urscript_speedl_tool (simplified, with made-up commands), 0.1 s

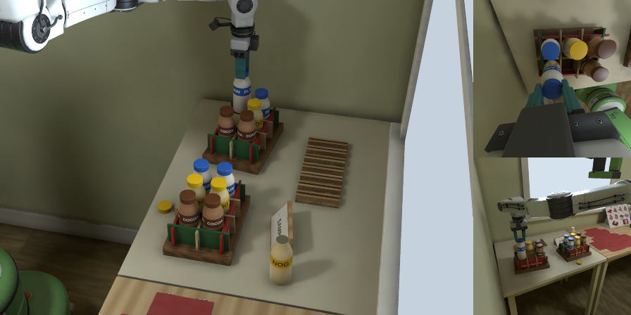R 14 1002 1656, 0 100 0, -22 0 -97, 38. Base. Camera 2029, 0 63 78, 100 0 0

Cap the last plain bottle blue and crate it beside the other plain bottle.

speedl(in_tool([0.000, 0.000, 0.122, 0.00, 0.00, 0.00]), a=5)
rq_move(255)
set_base([0.000, 0.000, 0.00])
